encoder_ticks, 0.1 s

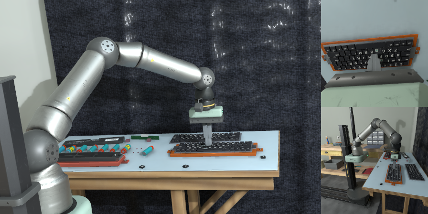R joints 13 52 -39 76 34 64 124, 548 -365 36, 0 0 -100, 0 100 0, 0. Torso joints 453. Camera -1032 -644 548, 94 26 -23, 24 -96 -10
2199,2643,1603,2911,2431,2771,3454,0,453

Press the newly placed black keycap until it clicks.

2200,2645,1605,2912,2432,2767,3453,0,452
